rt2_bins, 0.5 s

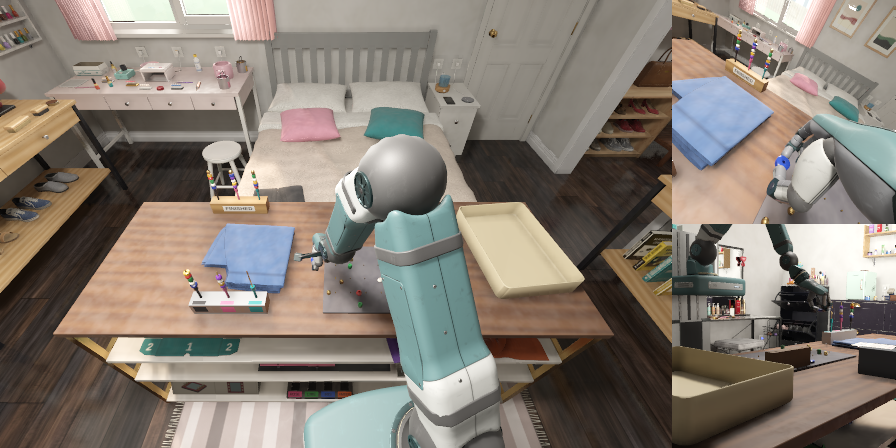R 536 153 970, 3 26 -97, 100 -8 0, 6, tips 18 31 107, 18 59 109, 7 45 63. Base. Head -8 47. Camera -7 162 1680, 69 -10 -71, -14 -99 0

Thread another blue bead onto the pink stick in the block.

0 120 218 156 128 128 169 255 128 128 128 128 128 128 128 128 128 128 128 128 128 128
